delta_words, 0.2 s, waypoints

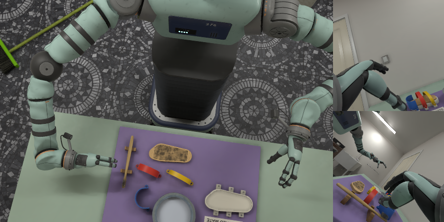R -184 1075 133, 74 67 -5, 65 -74 -17, 21, tips 13 22 105, 18 56 105, 3 56 105. L 319 950 90, -51 57 -64, -8 71 70, 81, tips 13 10 103, 18 -89 104, 3 -89 105. Base. Camera 1170, 0 96 28, 100 0 0

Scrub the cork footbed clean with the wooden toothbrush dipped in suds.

R right 18 down 30 near 1 tipnear 3 ccw 2 tipright 1 close 1t500500500i500500500m500500500 L right 0 B500500500
